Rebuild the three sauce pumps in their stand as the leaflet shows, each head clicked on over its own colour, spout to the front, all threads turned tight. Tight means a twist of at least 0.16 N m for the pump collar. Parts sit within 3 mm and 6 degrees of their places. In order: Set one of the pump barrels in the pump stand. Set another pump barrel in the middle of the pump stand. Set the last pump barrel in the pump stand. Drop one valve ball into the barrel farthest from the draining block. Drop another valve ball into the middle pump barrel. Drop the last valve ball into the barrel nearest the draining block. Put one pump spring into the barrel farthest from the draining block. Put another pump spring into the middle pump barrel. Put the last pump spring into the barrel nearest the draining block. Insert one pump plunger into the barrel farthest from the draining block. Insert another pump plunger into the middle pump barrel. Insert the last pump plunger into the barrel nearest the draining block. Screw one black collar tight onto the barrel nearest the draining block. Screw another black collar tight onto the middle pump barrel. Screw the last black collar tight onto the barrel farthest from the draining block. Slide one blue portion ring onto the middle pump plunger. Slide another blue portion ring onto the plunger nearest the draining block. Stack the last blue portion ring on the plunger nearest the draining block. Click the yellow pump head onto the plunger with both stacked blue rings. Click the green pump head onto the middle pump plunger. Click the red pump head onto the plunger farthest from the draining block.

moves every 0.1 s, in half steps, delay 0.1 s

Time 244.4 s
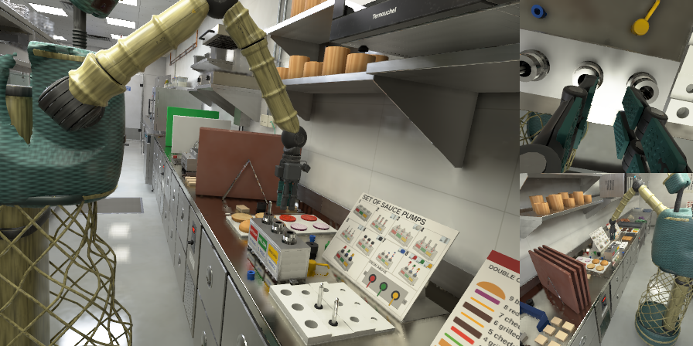C511 R528575528500600501526501403030e458423504

R536520403e522524431
R532524403499500498500
R530528404
R530532404
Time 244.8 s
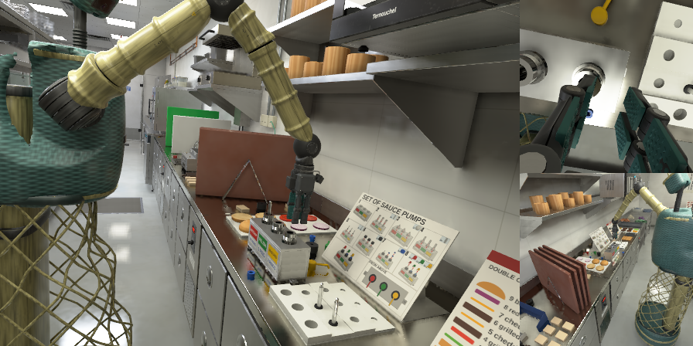C511 R535580506499600500526500403033e462429489

R532532407
R532534407
R531536406
R531538406
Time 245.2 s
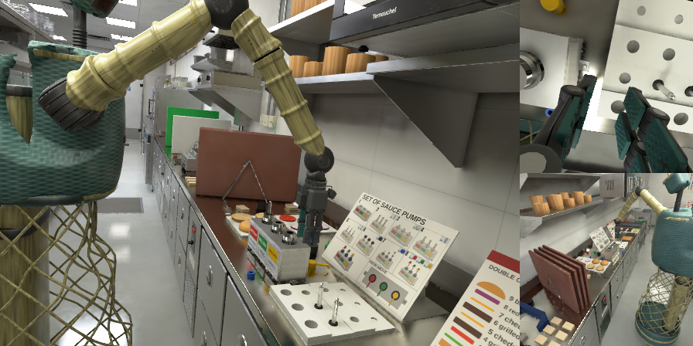C511 R542587485499600500526500403033e467437475

R530542408
R527552418
R524562432
R513566462
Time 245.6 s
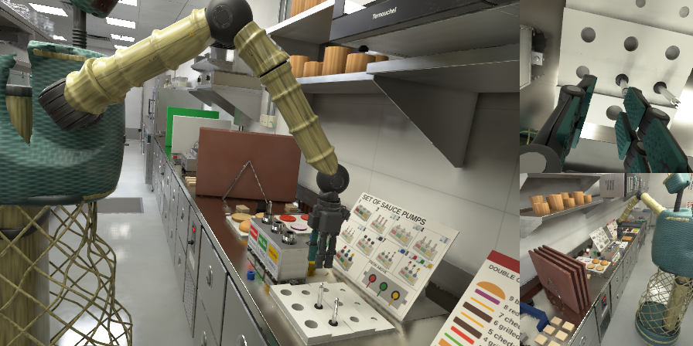C511 R549597466499600500526501403033e471448463

R503566490
R499560503
R497550503
R496530502
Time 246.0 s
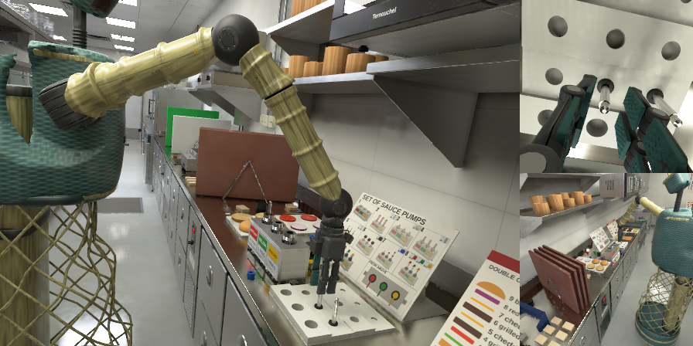C511 R551611460499600500526500403033e476460460

R498510501
hold
hold
hold
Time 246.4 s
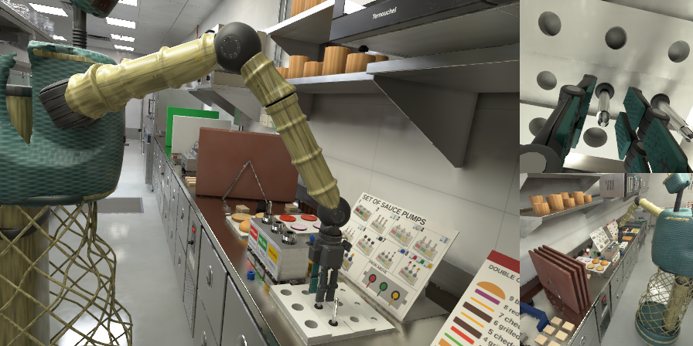C511 R551616460500600500526500403033e477463461

hold
R499500503
R500498504
hold
